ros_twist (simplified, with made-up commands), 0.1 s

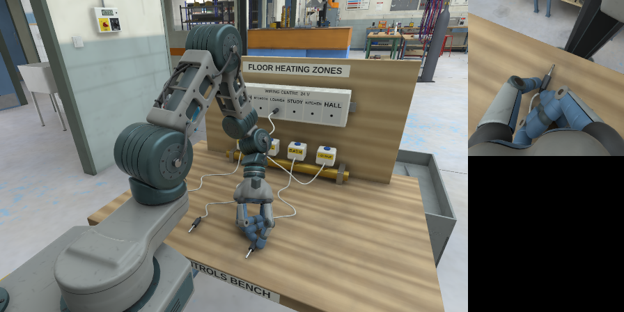R 350 -156 7, -63 -18 -76, 27 86 -43, 4, tips 0 -25 161, -22 0 96, 0 -2 144, 16 0 126. Base. Camera -157 -320 516, 83 34 -45, 37 -93 -3

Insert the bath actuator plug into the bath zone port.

twist: {linear: {x: 0.020, y: 0.006, z: 0.053}, angular: {x: 0.00, y: 0.00, z: 0.00}}
gripper: {position: 0.000}
thumb: {thumb_x: 0.000, thumb_y: 0.000, thumb_z: 0.000}
index: {index_x: 0.000, index_y: 0.000, index_z: 0.000}
middle: {middle_x: 0.000, middle_y: 0.000, middle_z: 0.000}
ring: {ring_x: 0.000, ring_y: 0.000, ring_z: 0.000}
cmd_vel: {linear: {x: 0.000, y: 0.000}, angular: {z: 0.00}}
